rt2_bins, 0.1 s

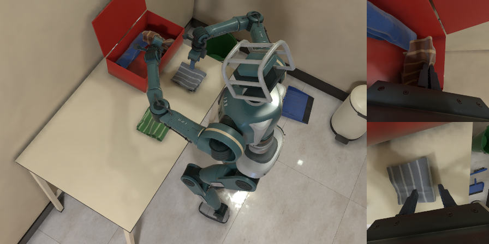R 396 -223 73, 0 5 -100, 2 -100 -5, 51. L 624 -212 118, 40 -80 -44, -16 -53 83, 3. Base. Camera -70 940 1758, 18 -44 -88, -86 -50 7

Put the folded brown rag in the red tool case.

0 128 128 128 128 128 128 136 128 133 125 132 130 128 255 128 128 128
